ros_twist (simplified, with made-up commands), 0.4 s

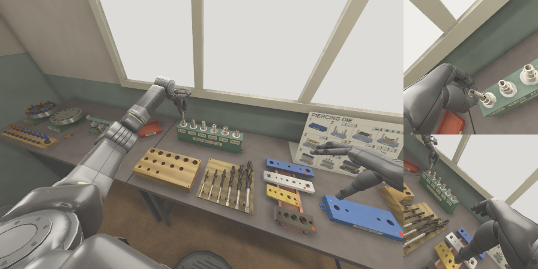R 386 -208 314, 24 29 -93, 81 46 36, 96, tips 15 -12 123, 21 106 124, 4 106 125, -13 107 122, -28 104 102. L 670 389 206, 1 0 -100, -100 -6 -1, 8, tips 16 -35 124, 24 -59 125, 6 -58 125, -10 -43 56, -22 -42 51. Base. Head 21 41. Camera 71 30 626, 70 28 -65, 36 -93 0

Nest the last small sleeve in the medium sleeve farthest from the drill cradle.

right_twist: {linear: {x: 0.000, y: 0.001, z: 0.000}, angular: {x: 0.00, y: 0.00, z: 0.00}}
right_gripper: {position: 0.096}
right_thumb: {thumb_x: 0.000, thumb_y: 0.000, thumb_z: 0.000}
right_index: {index_x: 0.000, index_y: 0.000, index_z: 0.000}
right_middle: {middle_x: 0.000, middle_y: 0.000, middle_z: 0.000}
right_ring: {ring_x: 0.000, ring_y: 0.000, ring_z: 0.000}
right_little: {little_x: 0.000, little_y: 0.000, little_z: 0.000}
left_twist: {linear: {x: 0.001, y: 0.000, z: -0.086}, angular: {x: 0.00, y: 0.00, z: 0.00}}
left_gripper: {position: 0.000}
left_thumb: {thumb_x: 0.000, thumb_y: 0.000, thumb_z: 0.000}
left_index: {index_x: 0.000, index_y: 0.000, index_z: 0.000}
left_middle: {middle_x: 0.000, middle_y: 0.000, middle_z: 0.000}
left_ring: {ring_x: 0.000, ring_y: 0.000, ring_z: 0.000}
left_little: {little_x: 0.000, little_y: 0.000, little_z: 0.000}
cmd_vel: {linear: {x: 0.000, y: 0.000}, angular: {z: 0.000}}
head: {pan: 0.00, tilt: 0.00}
